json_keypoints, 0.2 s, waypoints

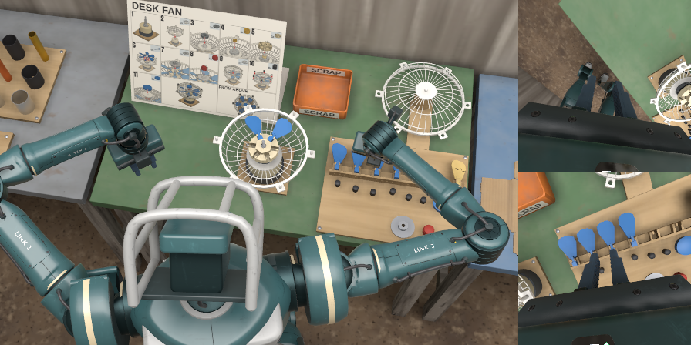R 398 -429 121, 28 -14 -95, -44 -90 1, 18. L 406 125 228, 1 0 -100, 33 -94 0, 29. Base. Camera -296 -85 1574, 43 -3 -90, -15 -99 -4
{"right": {"points": [364.9, -412.6, 234.8, 406.5, -412.3, 120.7, 389.8, -446.7, 120.9]}, "left": {"points": [405.4, 124.8, 348.2, 414.6, 102.2, 228.2, 398.3, 148.6, 228.2]}, "base": [0.0, 0.0, 0.000]}

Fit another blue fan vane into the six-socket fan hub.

{"right": {"points": [347.0, -460.3, 205.0, 388.3, -456.5, 90.7, 375.0, -492.4, 91.1]}, "left": {"points": [405.6, 124.5, 347.9, 414.8, 102.0, 227.8, 398.4, 148.3, 228.0]}}
